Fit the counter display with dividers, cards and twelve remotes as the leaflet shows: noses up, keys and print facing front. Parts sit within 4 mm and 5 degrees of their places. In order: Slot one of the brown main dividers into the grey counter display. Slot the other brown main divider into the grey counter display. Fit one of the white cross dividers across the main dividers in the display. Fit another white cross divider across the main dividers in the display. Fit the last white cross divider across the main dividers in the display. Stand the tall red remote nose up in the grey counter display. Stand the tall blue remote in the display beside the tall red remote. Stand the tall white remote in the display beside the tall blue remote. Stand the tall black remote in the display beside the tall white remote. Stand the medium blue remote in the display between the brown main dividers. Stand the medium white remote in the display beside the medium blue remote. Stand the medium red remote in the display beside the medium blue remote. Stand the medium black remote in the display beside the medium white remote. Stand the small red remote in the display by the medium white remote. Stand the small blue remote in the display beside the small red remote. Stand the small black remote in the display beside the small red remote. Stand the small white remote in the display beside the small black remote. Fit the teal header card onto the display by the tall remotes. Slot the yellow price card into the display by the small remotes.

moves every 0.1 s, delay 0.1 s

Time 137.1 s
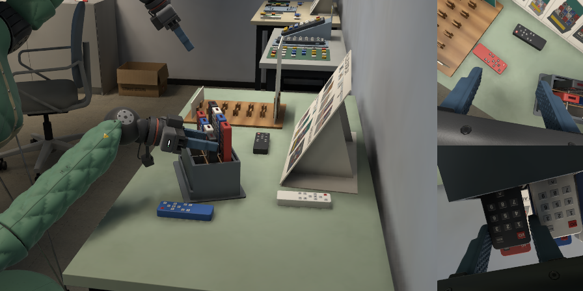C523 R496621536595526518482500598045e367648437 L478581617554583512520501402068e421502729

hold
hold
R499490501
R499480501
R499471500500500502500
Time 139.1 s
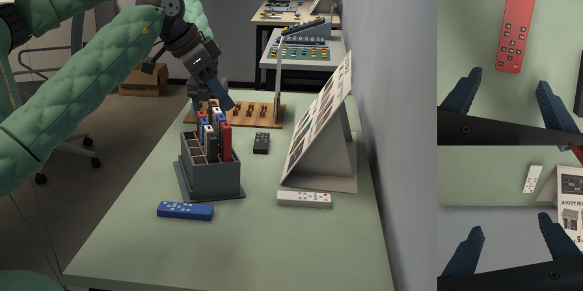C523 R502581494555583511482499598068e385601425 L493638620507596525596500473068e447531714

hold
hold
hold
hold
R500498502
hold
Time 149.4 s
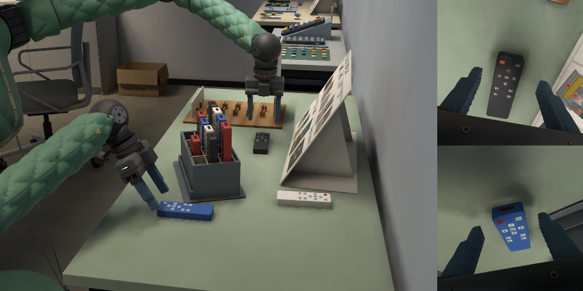C523 R466649513549587491518500598068e362628423 L533638621500600500599500485068e452548714

R505509500499500500460
R502503500499500500460
R500500501500500499460
R499499501500500499460
R499497501500500500490
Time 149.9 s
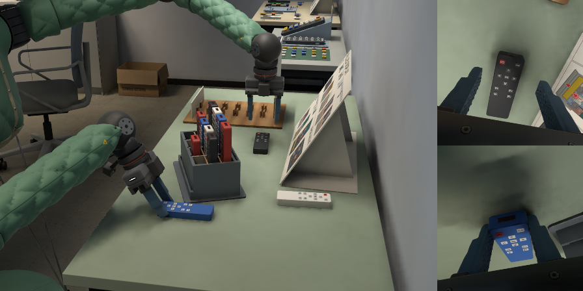C523 R468653513549587491518500598042e362629423 L533638621500600500599500485068e452548714

R500488501501501500490
R500478501503504499490
R500474502509512496500
R500475503514519494500
R501476503517522493500
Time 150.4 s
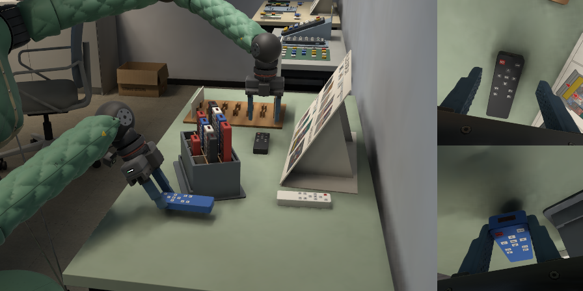C523 R469645513551586493530490595042e362629424 L533638621500600500599500485068e452548714

R502477503517522493500e502510505
R503477504518522493500e503511506 Le504502493
R503476505519522494500
R503477505519522494500 L499498501
R504477506519521494500
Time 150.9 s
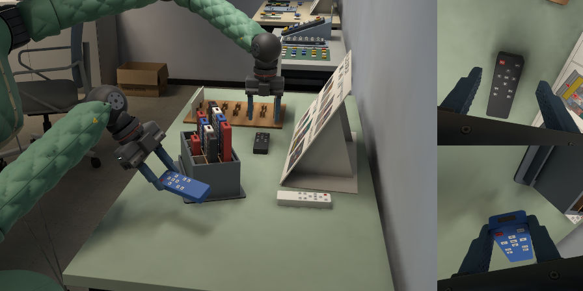C523 R470632515559581498562456565042e363635427 L533638622500600500599500485068e452547714

R504477506520521494500
R505477507520521495500
R505478508521520495500
R506477509522520495500e512521520
R506478508521520496500e514520521
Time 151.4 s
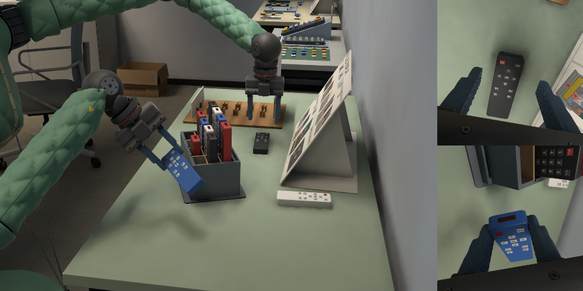C523 R473621518567574504573433516042e367645435 L533638622500600500599500485068e452547714

R506478509522520496500
R506479510522518496500
R506479510522518496500
R507479510523518497500
R508480511523517497500e518522533
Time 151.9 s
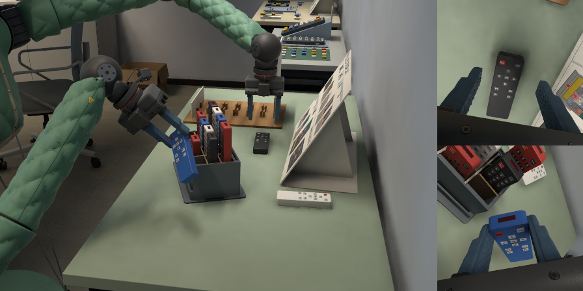C523 R477610522574567509564434461042e375658450 L533638622500600500599500485068e452547714

R509481511524517497500e518522536
R508482512523517497500e518522539
R507485511520514498500e516518536
R506487509516511498500e514519538
R506489508515509499500e516528556
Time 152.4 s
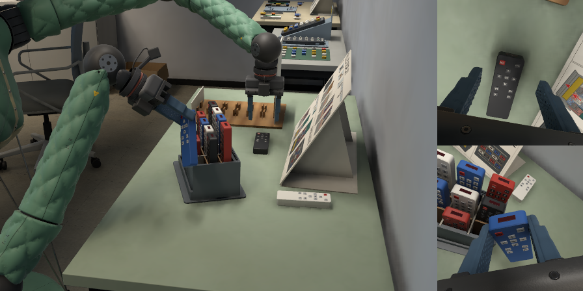C523 R482601528580559512544457422042e384669469 L533638622500600500599500485068e452547714

R506491509515509499500e517533574
R507493510515509499500e515531583
R507494510515510499500e513526587
R507497509516510499500e508522587
R505504508518510499500e500520589
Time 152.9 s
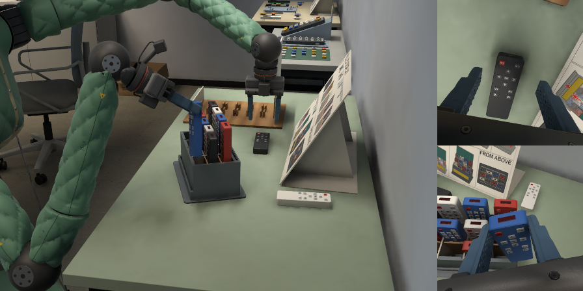C523 R486598533583554516529482406042e392684513 L533638622500600500599500485068e452547714

R503509505516509499500e493516581
R501505502509506499500e494508548
R499501499e497503517
hold
hold
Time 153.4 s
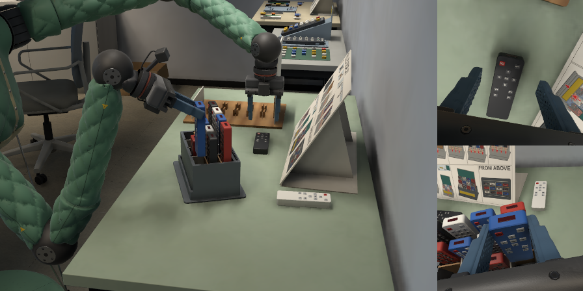C523 R488601535585550516519500402042e391688535 L533638622500600500599500485068e452547714

hold
hold
R498498499
R498498498
hold
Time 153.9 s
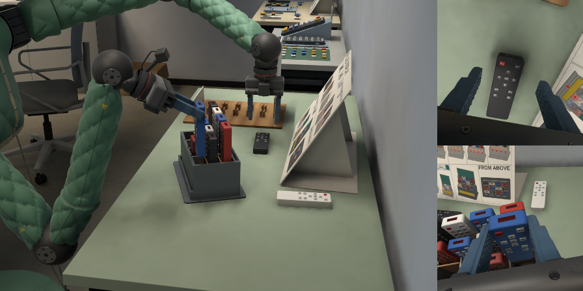C523 R488601535585550516519500402042e391688535 L533638622500600500599500485068e452547714

hold
R499500499
R499503499e497502507
R499507499500499500500e495504516
R499512499e491505526
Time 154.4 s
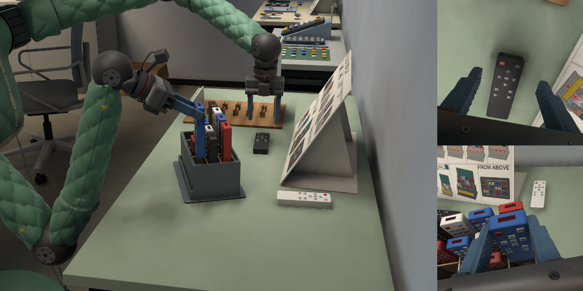C523 R488602535585550516519500402042e390689538 L533638622500600500599500485068e452547714

R499516499e487506535
R498522498502500501500e483507538
R499526497503501501500
R499529498503501500500
R499527498502500500500e476513504
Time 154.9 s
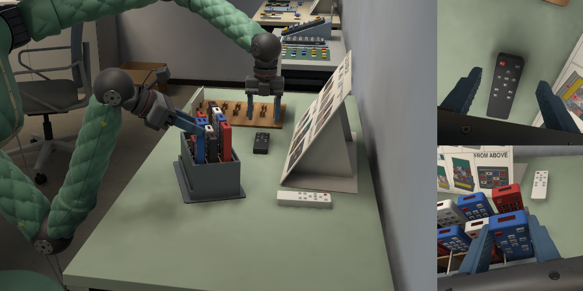C523 R488614534585550518519503402042e380693553 L533638622500600500599500485068e452547714

R498524499e478513490
R498520500500500500500e481511487
R498515500498500499500
R499510500497500499500
R499506500497500500500
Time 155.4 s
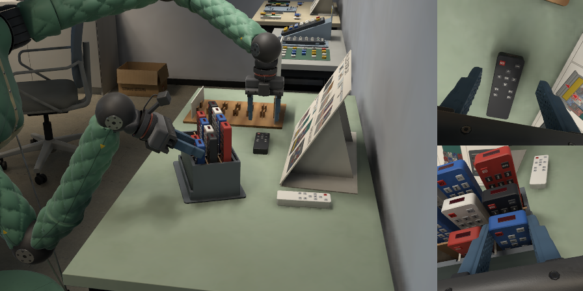C523 R487626534585550518520502402042e370699550 L533638622500600500599500485068e452547714

R499502500499500500510
R499499500500500500503
hold
R499499499
hold
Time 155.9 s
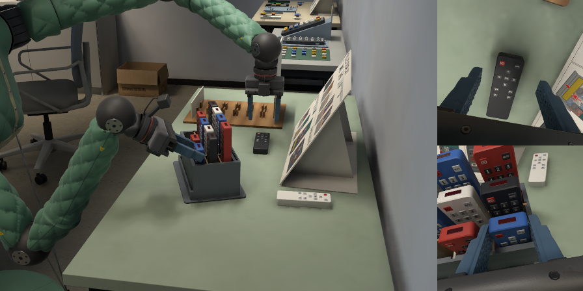C523 R487627535585550517520500402045e369699550 L533638622500600500599500485068e452547714

hold
hold
hold
hold
hold
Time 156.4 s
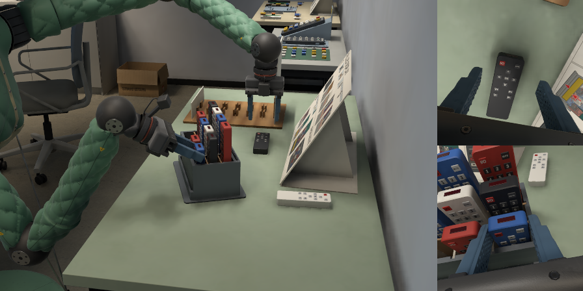C523 R487627534585550517520500402045e369699550 L533638622500600500599500485068e452547714

hold
hold
R499499499
hold
hold
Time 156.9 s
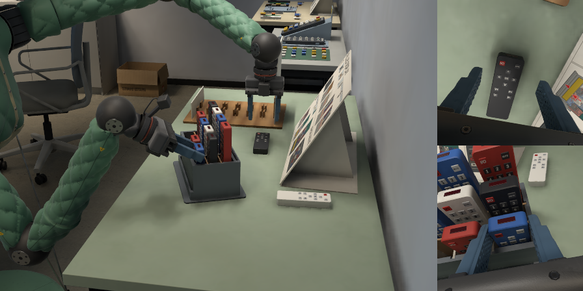C523 R487627534585550517520500402045e369699550 L533638622500600500599500485068e452547714

hold
R499497499 L498501499
R499491499 L498514500
R499484499 L499527501
R499482499 L500529500
R499483499e514494495 L499525499
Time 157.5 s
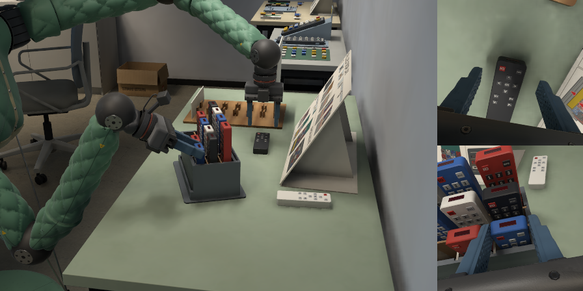C523 R487623534585550517520500402045e374697550 L532647622500600500599500485068e454552713

R498484499 L499517499
R498487499 L498511500500500499460
R499492500 L498505500500500499460
R499496500 L499500500500500500460
L500498499500500500460
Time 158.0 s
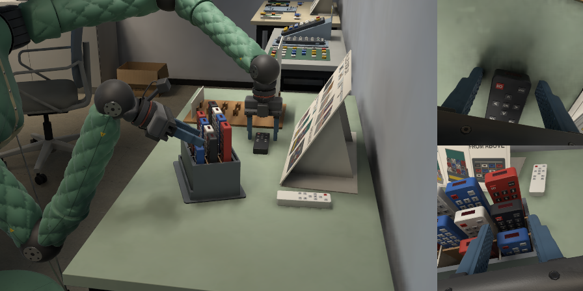C523 R487617534585550517520500402045e378695548 L532654622500600500599500485045e454555713

L499498499500500500490
L499498499500500500490
R499497498498499499523 L499496499500500500490
R498492494489493499500e508497482 L499485499500501499500
R497486489479487499500e516493462 L499471499501502497500
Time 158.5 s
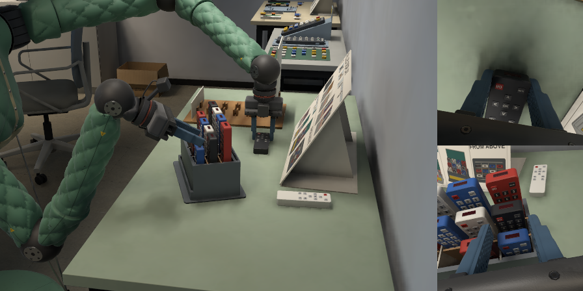C523 R487617534585551517521497402045e379695545 L532654622500600500599500485042e454554713

R498482486475485499500e518489446 L499455498503507491500e495476501
R499482485475484499500e517487440 L498445495504512485500e491467503
R499483486475483500500e516484440 L495438491506514482500
R501484486475483500500e515481441 L492437488507515482500
R504483486475482499500 L489437483509515482500
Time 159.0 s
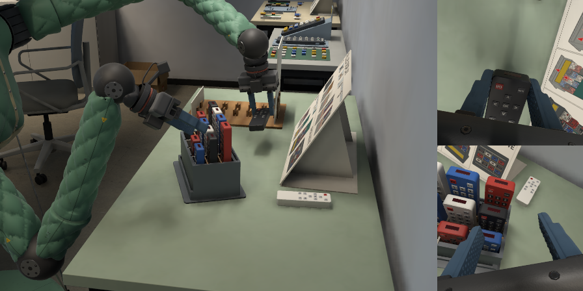C523 R487608527580558515547454425068e388687514 L531627619524597505592479466042e447534716

R505484485475482499500 L485441479510515482500
R506485486476482500500 L481444475511514482500
R507486486477481500500 L477446472511513482500e492464481
R509487486476480500500 L474448468512513482500e493462474
R510488486477481500500 L471453466513512482500e495466468
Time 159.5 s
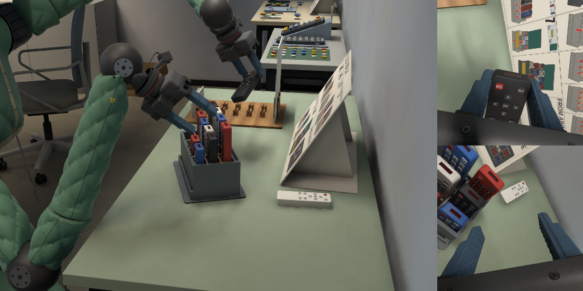C523 R491601520575565514566429473068e393672486 L522596607558581511568460438042e440513710

R512489487478480500500 L469458462515511483500e496466462
R514491488478479500500 L466462460516511483500e496466454
R515493489478479500500 L464469457516510483500e496468447
R516494490478479500500 L462476456516509482500e497471440
R516495491478479500500 L460488456517507483500e499477431
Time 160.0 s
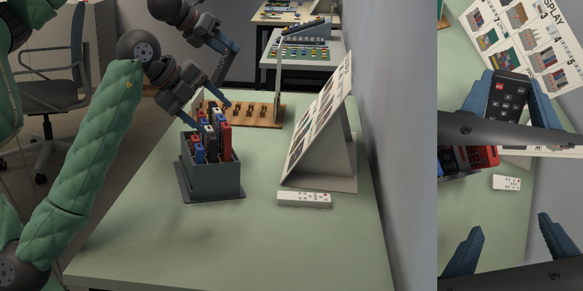C523 R499597513570571512565430530068e396656466 L504577585583554516539464415042e435493686

R517495492478478500500 L460499456518506483500e500483422
R518497494479478501500 L464516460518505483500e503494415
R519499495480478501500 L469530466518505483500e505506412
R519500495480477501500 L479541478518503485500
R518501496480477501500 L487543488516502486500
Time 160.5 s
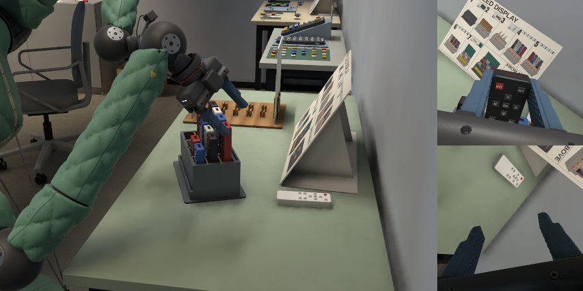C523 R509597508563577511543453577068e399640454 L486585564597519518521485403042e435489643

R518501498480476501500 L492537495513501488500
R518502498481476501500 L495526499509501492500
R518502498482476500500 L497513501505500496500
R517503499482476501500
R517505500482475501500
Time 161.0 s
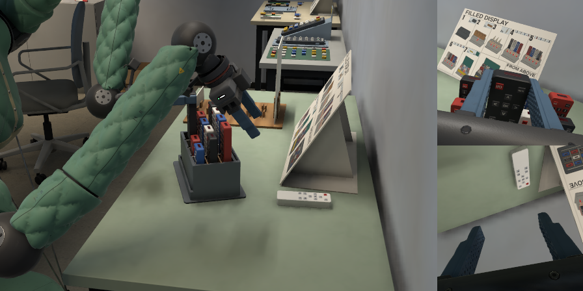C523 R520599506557582509503487599068e403628450 L483600561598500518518500402042e436497625

R518505500482476501500
R518507500483475502500
R517507501483475502500
R517508501484475501500
R516508502484474501500
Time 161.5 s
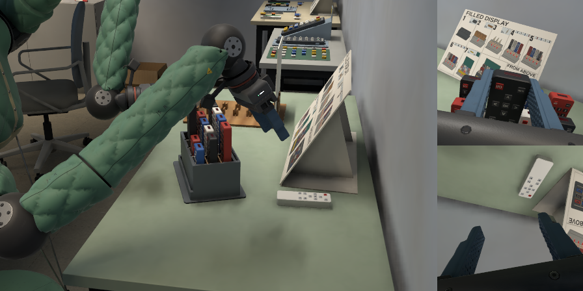C523 R530604505550586506457519588068e408618449 L483600561598500519519500402042e436497625

R516509503484474502500
R516508504484473502500
R515509505485473502500 L499499501
R515510505486474502500
R515511505486473503500
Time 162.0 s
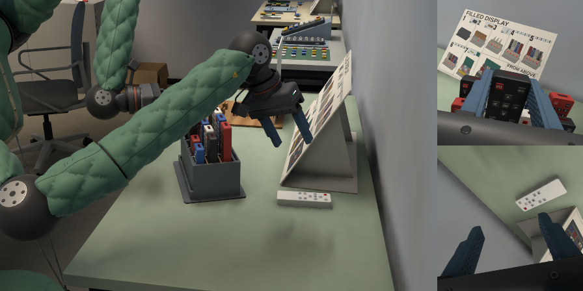C523 R539610506544590505420536548068e413611452 L483600561598500519519500402042e436497625

R514511506486472503500
R513511506487472503500
R512512507487473503500
R512512508488473503500
R512512508489472503500
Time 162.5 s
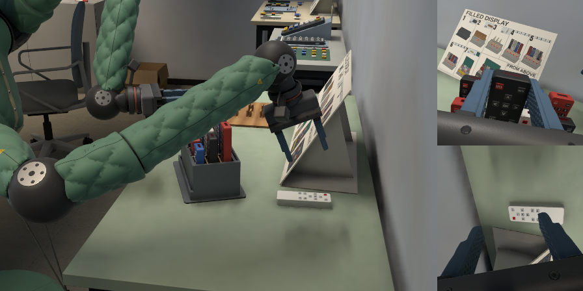C523 R547617509536593502407536493068e420605458 L483600561598500519519500402042e436497625

R511513509489471503500
R510513509489472503500
R509514510490472503500
R508514511490472503500
R507514511490471504500
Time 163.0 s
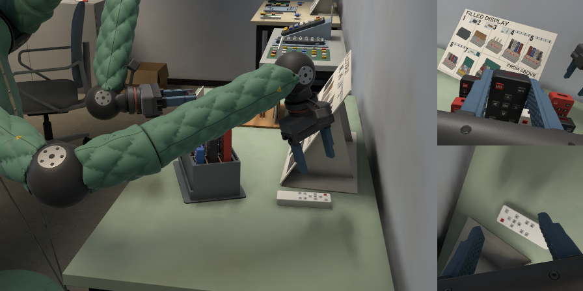C523 R554626513528596501424523440068e426602465 L483600561598500519519500402042e436497625

R506513511491471504500e513494519
R505515512492471504500e513496520
R504514511492471504500e513498521
R504514513493471504500e513498522
R503513513494473504500
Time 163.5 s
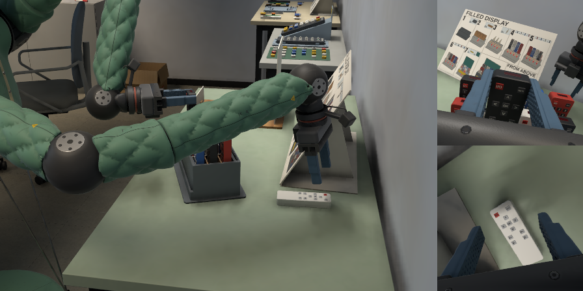C523 R557635519520598499467506406068e431599472 L483600561598500519519500402042e436497624

R501507508496483503500
hold
hold
hold
R499499501
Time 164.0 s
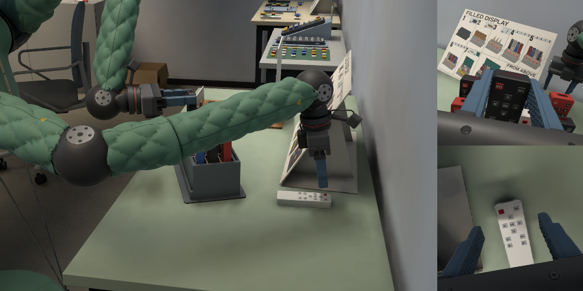C523 R558638522517599498486500401068e432599474 L483600561598500519519500402042e436497624

hold
R499499503 L500499502
R499498503
hold
hold
